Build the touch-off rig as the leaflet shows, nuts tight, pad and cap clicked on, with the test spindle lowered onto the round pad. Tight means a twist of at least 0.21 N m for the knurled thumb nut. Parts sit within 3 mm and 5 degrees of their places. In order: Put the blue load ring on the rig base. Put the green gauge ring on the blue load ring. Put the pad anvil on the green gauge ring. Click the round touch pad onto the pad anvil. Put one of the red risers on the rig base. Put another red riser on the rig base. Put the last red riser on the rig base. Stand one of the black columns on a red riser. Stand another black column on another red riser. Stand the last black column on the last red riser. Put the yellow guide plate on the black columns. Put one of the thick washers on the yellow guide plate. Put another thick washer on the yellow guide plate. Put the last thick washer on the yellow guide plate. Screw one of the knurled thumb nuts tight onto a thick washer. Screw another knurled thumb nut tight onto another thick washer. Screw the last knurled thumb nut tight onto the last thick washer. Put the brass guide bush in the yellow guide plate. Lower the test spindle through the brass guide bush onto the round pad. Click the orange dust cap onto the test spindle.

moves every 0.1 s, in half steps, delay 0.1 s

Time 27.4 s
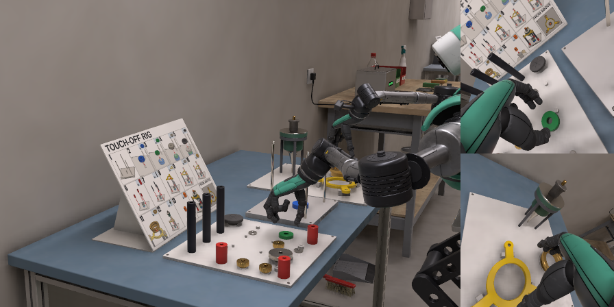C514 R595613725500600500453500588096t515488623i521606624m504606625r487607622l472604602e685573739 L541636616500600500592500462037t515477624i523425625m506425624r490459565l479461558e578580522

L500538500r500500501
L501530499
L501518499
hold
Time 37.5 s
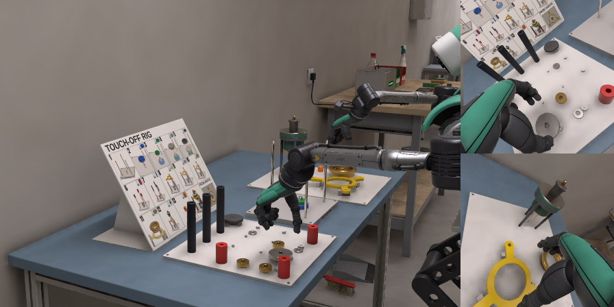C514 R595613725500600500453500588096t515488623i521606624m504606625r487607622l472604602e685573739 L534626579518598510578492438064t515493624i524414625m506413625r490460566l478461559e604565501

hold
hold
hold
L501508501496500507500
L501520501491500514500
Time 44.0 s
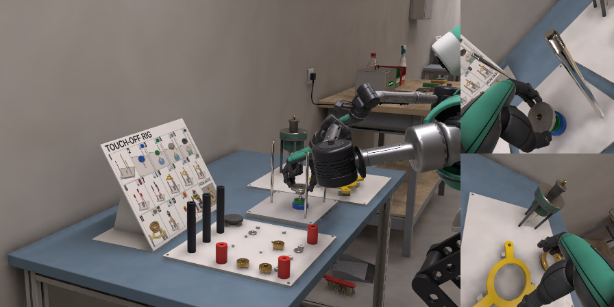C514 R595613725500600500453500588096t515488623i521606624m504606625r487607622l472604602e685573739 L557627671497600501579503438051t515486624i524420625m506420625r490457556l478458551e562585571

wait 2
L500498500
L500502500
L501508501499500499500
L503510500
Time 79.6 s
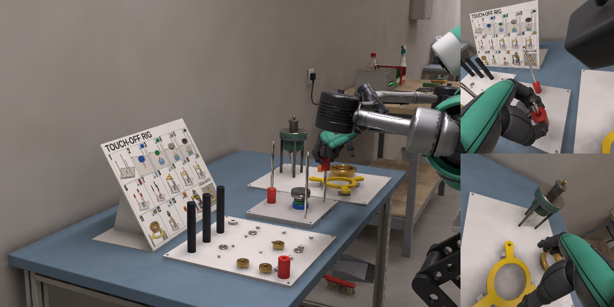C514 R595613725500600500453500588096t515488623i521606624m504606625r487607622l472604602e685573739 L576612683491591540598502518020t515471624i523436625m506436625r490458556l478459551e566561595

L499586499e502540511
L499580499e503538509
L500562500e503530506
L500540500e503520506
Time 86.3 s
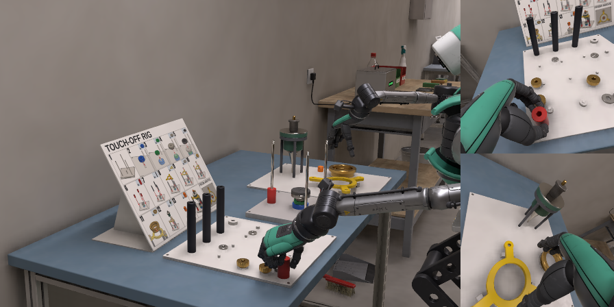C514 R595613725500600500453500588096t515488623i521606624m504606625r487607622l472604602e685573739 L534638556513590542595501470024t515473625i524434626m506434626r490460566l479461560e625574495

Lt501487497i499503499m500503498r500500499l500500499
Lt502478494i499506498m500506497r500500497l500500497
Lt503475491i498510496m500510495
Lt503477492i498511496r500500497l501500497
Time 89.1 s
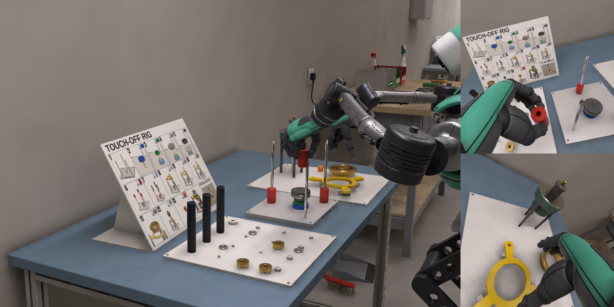C514 R595613725500600500453500588096t515488623i521606624m504606625r487607622l472604602e685572739 L552590627513590541595500469020t515470624i524436625m506435625r490458556l478458551e582565516

L523450588e442466587
L518470568e461474570
L510500540
L505516514
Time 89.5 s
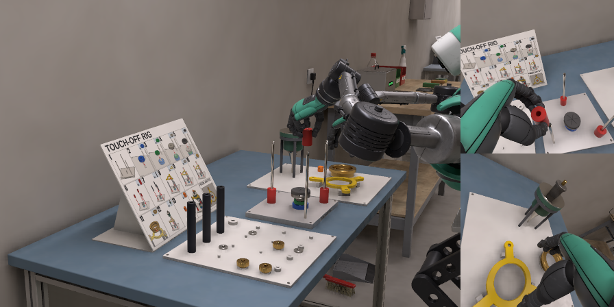C514 R595613726500600500453500588096t515488623i521606624m504606625r487607622l472604602e685573739 L557581645513590541595500469020t515470624i524436625m506435625r490458556l478458551e570558533

L501512501
L501502499
hold
hold
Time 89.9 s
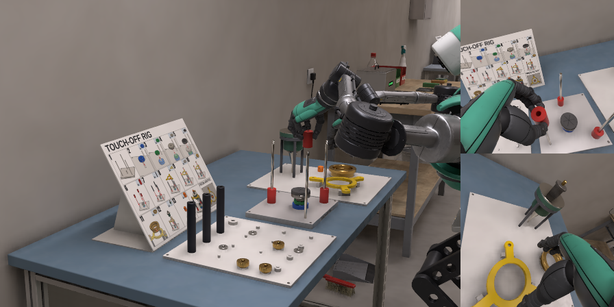C514 R595613725500600500453500588096t515488623i521606624m504606625r487607622l472604602e685573739 L557584647513590541595500469020t515470624i524436625m506435625r490458556l478458551e569558535

L501500501
L503504500496500501500
L503508500494500503500
L503510500496500504500
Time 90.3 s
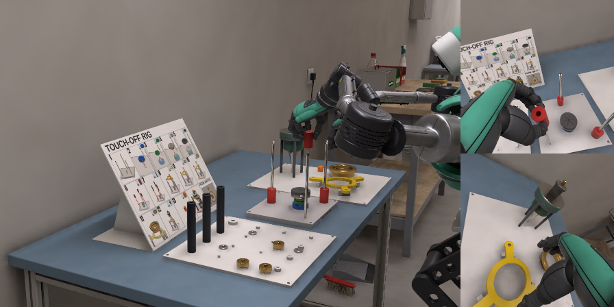C514 R595613725500600500453500588096t515488623i521606624m504606625r487607622l472604602e685573739 L558584647513591540595500469020t515470624i524436625m506435625r490458556l478458551e569558536

L503512500
L501510501
L500510500
L500510500
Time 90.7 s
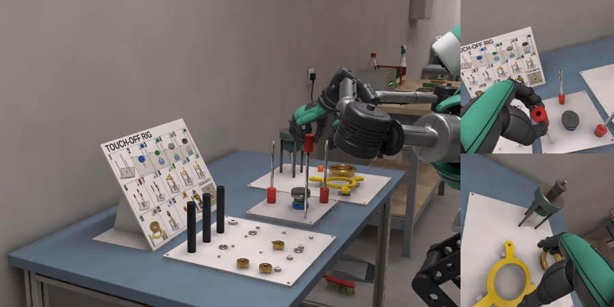C514 R595613725500600500453500588096t515488623i521606624m504606625r487607622l472604602e685573739 L558587647511592539595502469020t515470624i524436625m506435625r490458556l478458551e569559536

L501508499
hold
hold
L500502500
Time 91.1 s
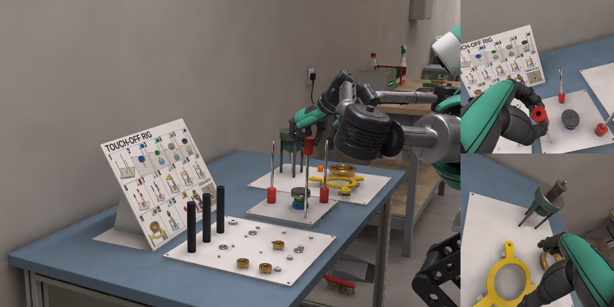C514 R595613725500600500453500588096t515488623i521606624m504606625r487607622l472604602e685573739 L558589647511592539595501469020t515470624i524436625m506435625r490458556l478458551e569560536

L500524500
L500552500
L500574500
L500584500e500526494
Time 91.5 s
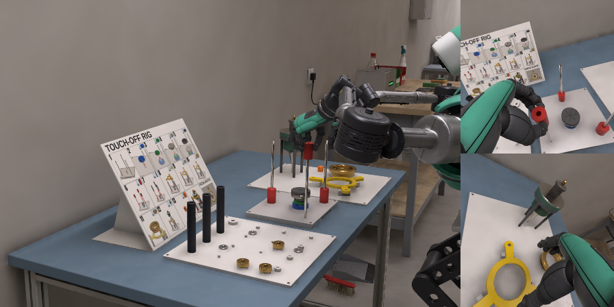C514 R595613725500600500453500588096t515488623i521606624m504606625r487607622l472604602e685573739 L558594647511592539595501469020t515470624i524436625m506435625r490458556l478458551e569562536

L500590500e500526497
L500590500e499530499
L500592500e499536501
L500590500e498534504
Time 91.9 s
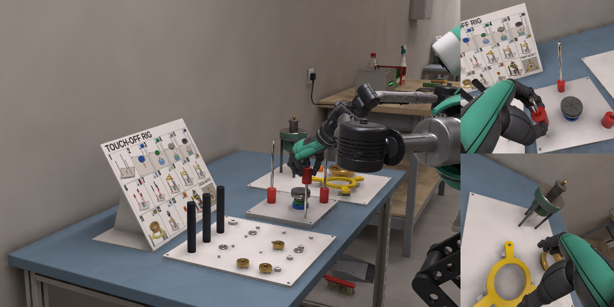C514 R595613725500600500453500588096t515488623i521606624m504606625r487607622l472604602e685573739 L558610647511592539595501469020t515470624i524436625m505435625r490458556l478458551e568568535

L501584499e498530507
L501580499
L501562501
L500540500
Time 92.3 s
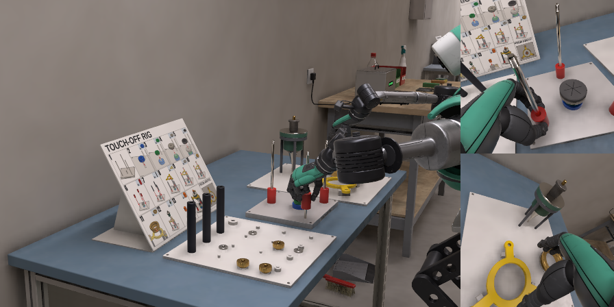C514 R595614725500600500453500588096t515488623i521606624m504606625r487607622l472604602e685573739 L558631647512591539595501469020t515471624i524436625m505435625r490458556l478458551e568575536

L500516500
L500504500
hold
hold
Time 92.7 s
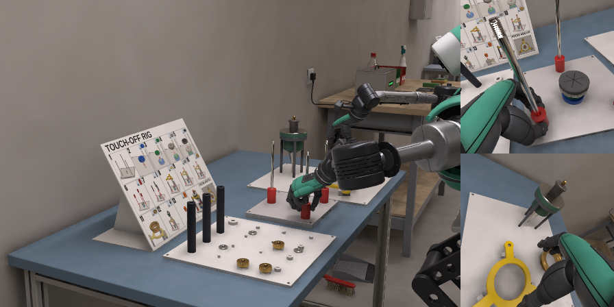C514 R595613725500600500453500588096t515488623i521606624m504606625r487607622l472604602e685573739 L558636647511591539595501469020t515471624i524436625m505435625r490458556l478458551e568577537

Lt501488497i499506498m500506498
L501496499t500499500i500500501m500501500
L500494497t500501500i500499500m500499500
L499488496t500501500i500499500m500498500
L497468491t500501499i500498499m500498499
L496444484497502500500t500502500i500497500m500497500
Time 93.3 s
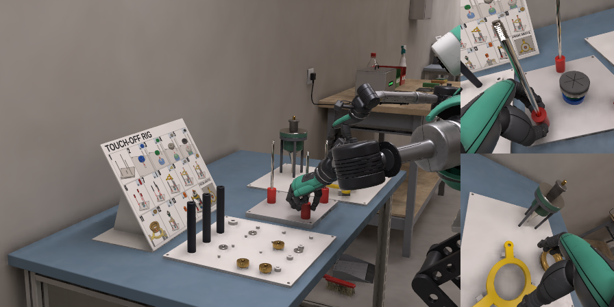C514 R595613725500600500453500588096t515488623i521606624m504606625r487607622l472604602e685573739 L558635647511591539595501469024t515473625i524435626m505434625r490458556l478458551e568577536

L498416489494504503500t500504500i500496500e505458487
L499400496490508504500r500501502l500501501
L500390500489510505500t501502500m501499500r500502506l501502505
L501390501489512505500i499500500l500501504
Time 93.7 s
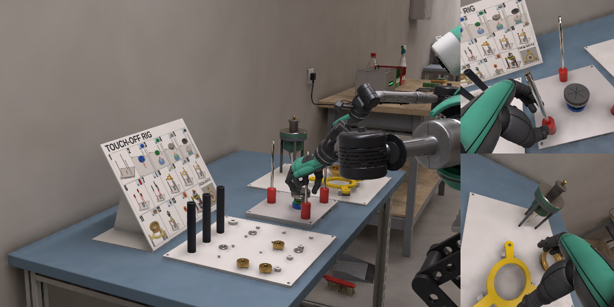C514 R595613725500600500453500588096t515488623i521606624m504606625r487607622l472604602e685573739 L557619644511593535594502467031t514476625i524430626m505431625r490458557l478458551e569570534

L500388503489512505500l500501503
L496394501487510504500r500500502l501502503e495456518
L473420492487510504500r500500502e500466508
L448452483489512505500l501501503e506478495
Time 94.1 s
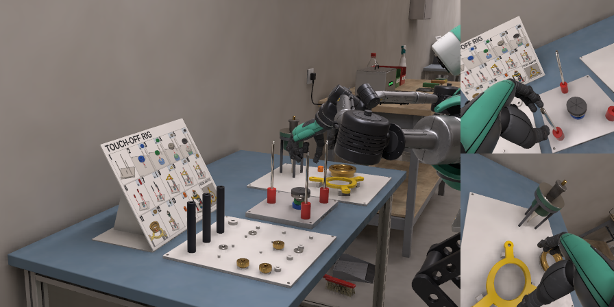C514 R595613725500600500453500588096t515488623i521606624m504606625r487607622l472604602e685573739 L557600644509596528592503460032t515477625i524430626m506430625r490460562l478460555e569561536

L422488472489510505500r500500502e506500489
L406512467489510505500r500500502e505510487
L401528464489510505500r500500502l500499501e502516493
L398528464490510507500e502512493
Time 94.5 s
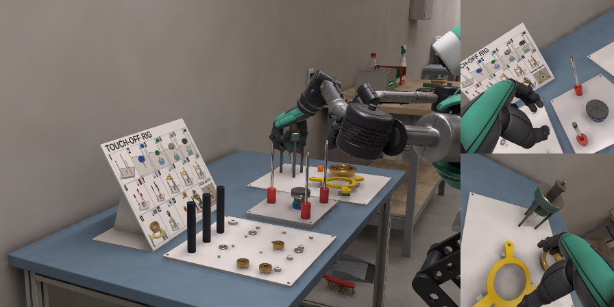C514 R595613725500600500453500588096t515488623i521606624m504606625r487607622l472604602e685572739 L542592639507598517588502452032t515477625i523430626m506430625r490460565l479462559e569559535

L401528464490510507500
L401526464490510507500
L402526466490510507500
L402526466490510507500
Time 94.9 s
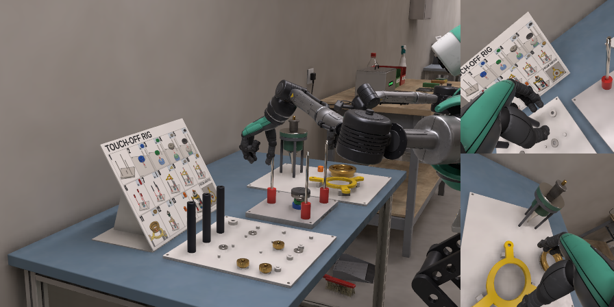C514 R595613725500600500453500588096t515488623i521606624m504606625r487607622l472604602e685573739 L521598632505599509584501445032t515477625i523430626m506430625r490460566l479461559e569562535

L409526468490508507500
L422522472490506507500
L443516480494506505500
L465508489496504504500
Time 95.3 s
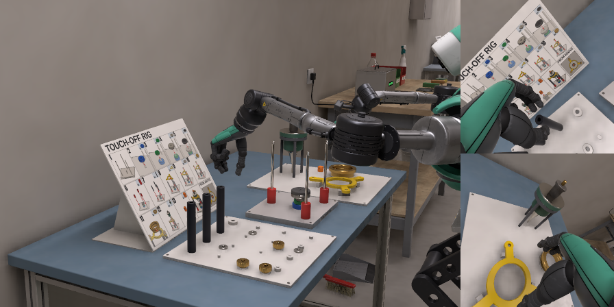C514 R595613725500600500453500588096t515488623i521606624m504606625r487607622l472604602e685573739 L504603626502600503580500440032t515477625i523430626m506430625r490460566l479461559e567564539

L483502494
hold
L500500500
hold
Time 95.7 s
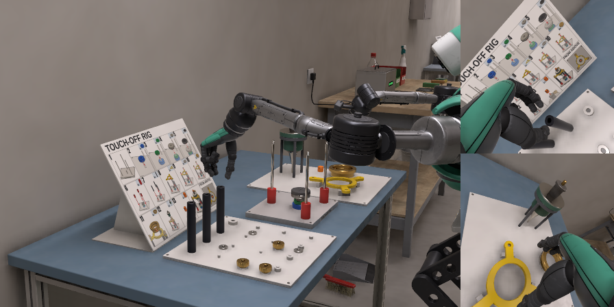C514 R595613725500600500453500588096t515488623i521606624m504606625r487607622l472604602e685573739 L497605624500600500579500438032t515477625i523430626m506430625r490460566l479461559e566565541

L500504500t500499500i500501500
L500518500501500501500t500498500m500501500
L500534500e503504494
L501542499
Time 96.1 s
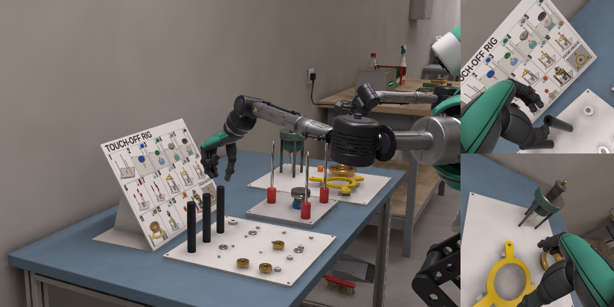C514 R595613725500600500453500588096t515488623i521606624m504606625r487607622l472604602e685573739 L497607624499600500579501439030t515476625i523431626m506431625r490460566l479461559e566565541

L500538500
L501534499
L500524500
L500512500
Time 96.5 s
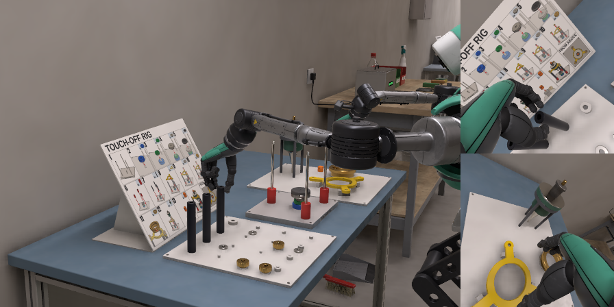C514 R595613725500600500453500588096t515488623i521606624m504606625r487607622l472604602e685572739 L497615624499600500579501439029t515475625i523431626m506431625r490460566l479461559e566567540

hold
hold
Lt500497500i500503500m500503500
Lt500495500i500506500m500505500
hold
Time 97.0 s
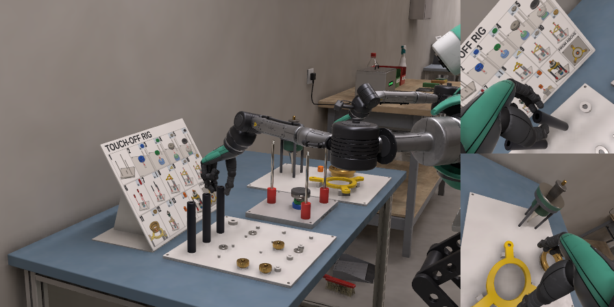C514 R595613725500600500453500588096t515488623i521606624m504606625r487607622l472604602e685572739 L497616624499600501579501439028t515474625i523432626m506432625r490460566l479461559e566567540

Lt499495500i500506500m500505500
Lt499495500i500506500m500505500
Lt499500500i500506500m500505500
Lt500496499i500502499m500501499
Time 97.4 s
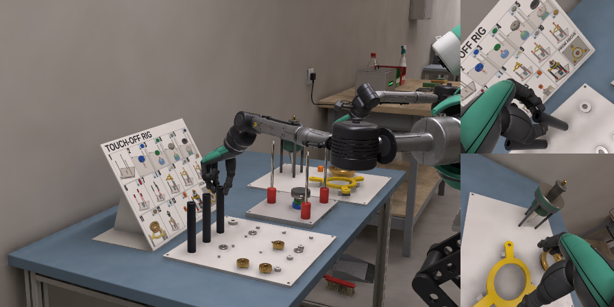C514 R595613725500600500453500588096t515488623i521606624m504606625r487607622l472604602e685572739 L497616624499600501579501439017t515470625i524438626m506438625r490460566l479461559e566567540

Lt501488496i499504498m500503498r500500498l500500499
Lt502481494i499506497m500505497r500500497l501500497
Lt502481494i499508497m500507497
Li498509497m499508497r500500497l501499497
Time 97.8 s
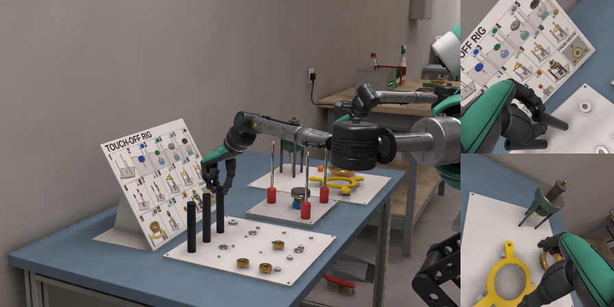C514 R595613725500600500453500588096t515488623i521606624m504606625r487607622l472604602e685572739 L497616624499600501579501439014t515468624i524439625m506438625r490460564l479461557e566567540

Li498509497r500500497
Ll500500498
Lr500500497l500500498
hold
L503496500r500499497l500499498
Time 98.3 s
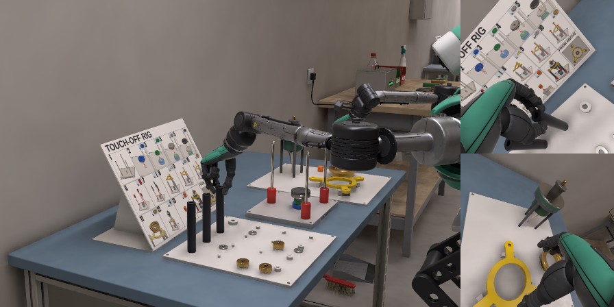C514 R595613725500600500453500588096t515488623i521606624m504606625r487607622l472604602e685572739 L497616624499600501579501439014t515468624i524440625m505438625r490460561l479460555e566567540

L510474507
L522450518
L547434538r500499498l500499498
L569434553
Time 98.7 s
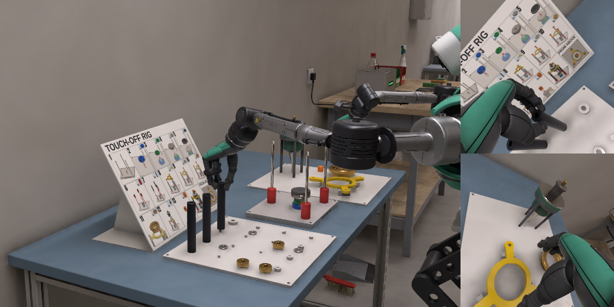C514 R595613725500600500453500588096t515488623i521606624m504606625r487607622l472604602e685572739 L499612625499600501579501439014t515468624i524440625m505438625r490459558l478459552e566566540

L580438562e497472514
L583440565r500498499e495468521
L582442563e493470528
L582442563e493468534
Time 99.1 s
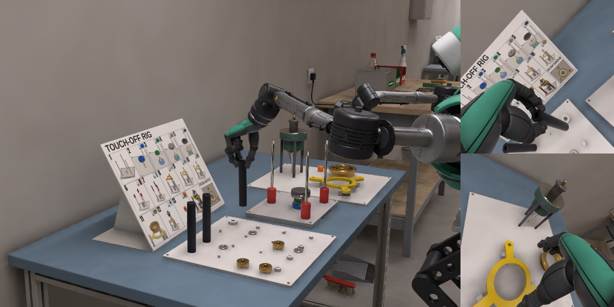C514 R595613725500600500453500588096t515488623i521606624m504606625r487607622l472604602e685573739 L512601635499600501579501439014t515468624i524440625m505438625r490458556l478459551e566561543

L582442563
L582442563
L582442563
L582442563
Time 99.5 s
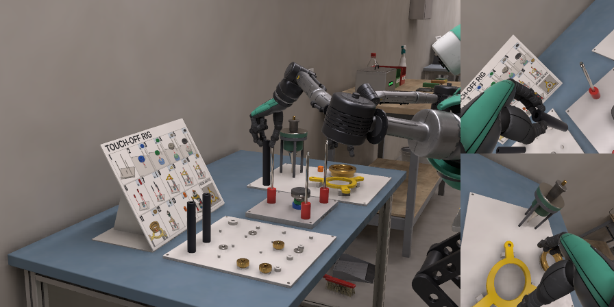C514 R595613725500600500453500588096t515488623i521606624m504606625r487607622l472604602e685572739 L531588650499600500579501439014t515468624i524440625m505438625r490457556l478459551e564555551

L582442563e503458555
L583442562e507454562
L580442562e511456567
L580442562e514460567
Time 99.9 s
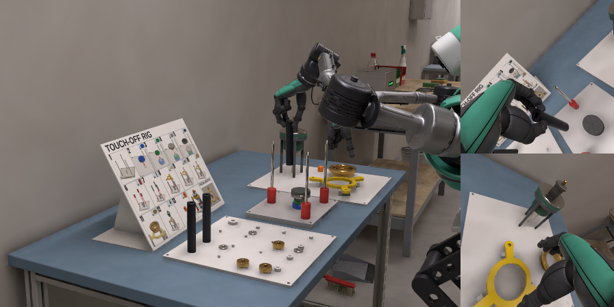C514 R595614725500600500453500588096t515488623i521606624m504606625r487607622l472604602e685573739 L548577662499600500579501439014t515468624i524440625m505438625r490457556l478459551e564547563

L580444562e518464571
L582440563e526458574
L579446560e530460570
L572454553e532466563
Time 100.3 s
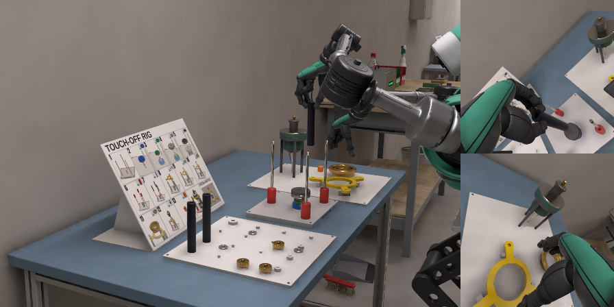C514 R595613725500600500453500588096t515488623i521606624m504606625r487607622l472604602e685573739 L565565675499600500579501439014t515468624i524440625m505438625r490457556l478459551e568538578

L551480537t501484495m500509496e521482543
L528508521e508498520
L507512507
hold
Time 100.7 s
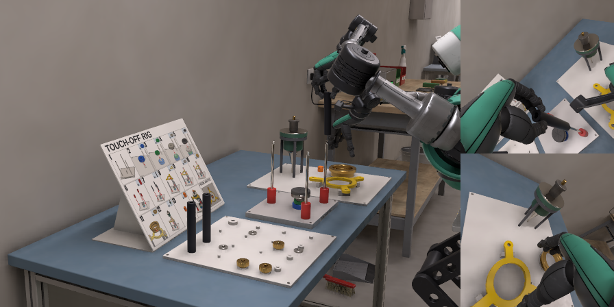C514 R595613726500600500453500588096t515488623i521606624m504606625r487607622l472604602e685573739 L576561684499600500579501439014t515468624i524440625m505438625r490457556l478459551e573534588

L500498497
hold
hold
L504500499501500501500
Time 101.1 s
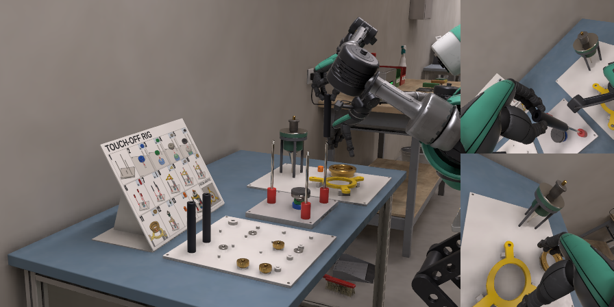C514 R595613725500600500453500588096t515488623i521606624m504606625r487607622l472604602e685573739 L576562684499600500579501439014t515468624i524440625m505439625r490457556l478459551e573534588

L507506499501500504500
L507508499
L504508499
L501508499
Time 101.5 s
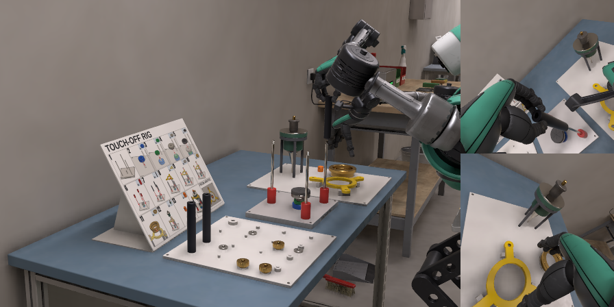C514 R595613725500600500453500588096t515488623i521606624m504606625r487607622l472604602e685573739 L577564684497600501579503439014t515468624i524440625m505439625r490457556l478459551e573534588

L501510499
L501510499
L500508500
L500504500
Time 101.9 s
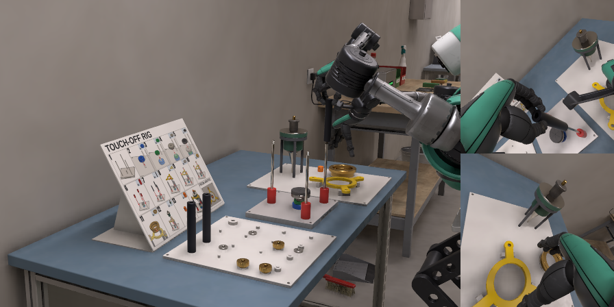C514 R595613725500600500453500588096t515488623i521606624m504606625r487607622l472604602e685573739 L577566683497600500579503439014t515468624i524440625m505439625r490457556l478459551e572535588

hold
hold
hold
L501522499
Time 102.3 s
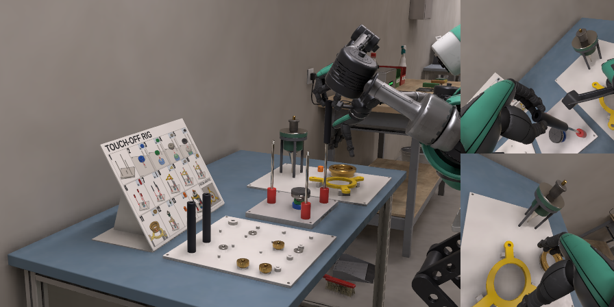C514 R595613725500600500453500588096t515488623i521606624m504606625r487607622l472604602e685573739 L577567684497600500579503439014t515468624i524440625m505439625r490457556l478459551e572536588

L501550499
L500574500
L499580499e486528497
L501584499e489526500
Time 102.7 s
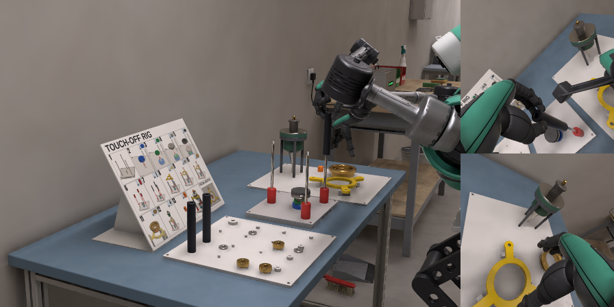C514 R595613725500600500453500588096t515488623i521606624m504606625r487607622l472604602e685573739 L577578684497600501579503439013t515468624i524440625m505439625r490457556l478459551e570539588

L501582499e489526500
L501580499
L501574499
L501560499
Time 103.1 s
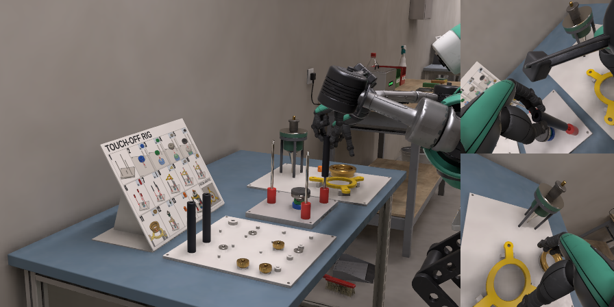C514 R595613725500600500453500588096t515488623i521606624m504606625r487607622l472604602e685572739 L577596684497600501579503439013t515468624i524440625m505439625r490457556l478459551e568545588

L500536500
L503514500
hold
L501498499
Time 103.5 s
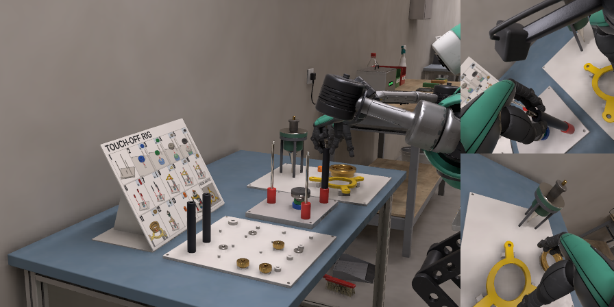C514 R595613725500600500453500588096t515488623i521606624m504606625r487607622l472604602e685572739 L577603684497600501579503439013t515468624i524440625m505438625r490457556l478459551e566550588

hold
Lt500488496i498507498m500507497
Lt500496499i499502499m500502499
Lt500501500i500499500m500499500
L501494499t500501500m500499500
L500486500t500502500i500498500m500498500
L500462500t500502500i500498500m500498500
L497442497t500505500i500494500m500495500r500501501l500501501e507470490
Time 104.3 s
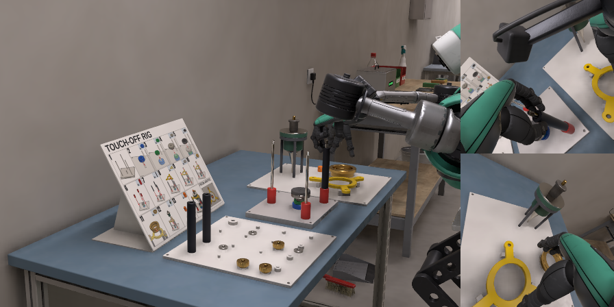C514 R595613725500600500453500588096t515488623i521606624m504606625r487607622l472604602e685572739 L577602684497600501579503439018t515470624i524438625m505436625r490457556l478459551e566549588

L478440480i500494500r500501502
L455454458m501497500r500502506l500501504
L431478438r500501504l501501504
L420504427r500503504l501501506
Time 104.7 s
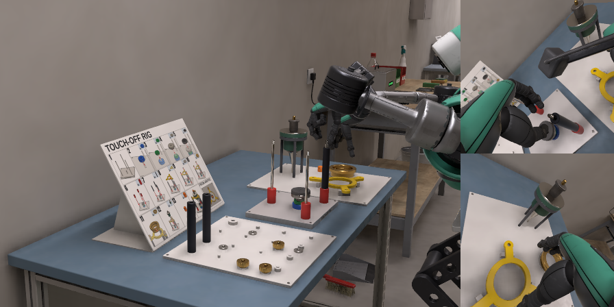C514 R595613726500600500453500588096t515488623i521606624m504606625r487607622l472604602e685573739 L573591680497600501579503439028t515474624i524432625m506431625r490458558l478460552e566545582

L413516422r500502503e487524408
L413516422r500501503l500500504e494524412
L415516424499500499500r500500502l500500502e501520417
L416518422r500500502
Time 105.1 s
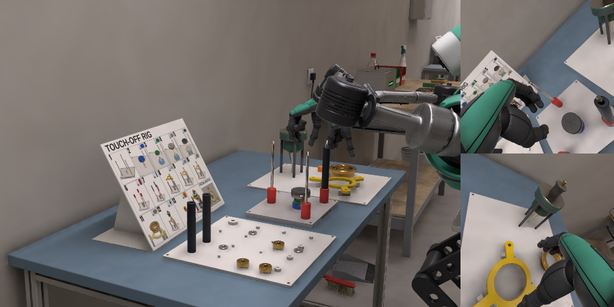C514 R595613725500600500453500588096t515488623i521606624m504606625r487607622l472604602e685573739 L555592665497600501579503439028t515475624i524431625m506431625r490461563l479461558e563549564

L413514422r500500502
L413516422r500499501
L415514424r500499501
L415514424500500500500e516520444
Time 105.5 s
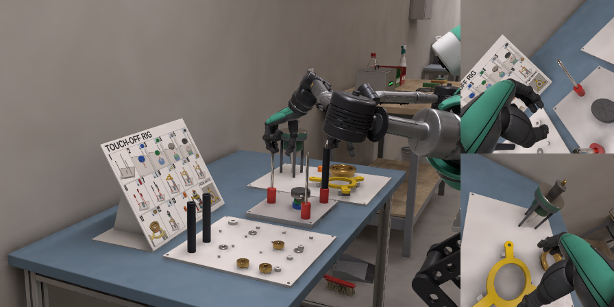C514 R595613725500600500453500588096t515488623i521606624m504606625r487607622l472604602e685573739 L537596649498600500579502438029t515475624i524431625m506431625r490461566l478461559e565555548

L415516424e517512451
L413516422500500500500
L413516422
L415514424
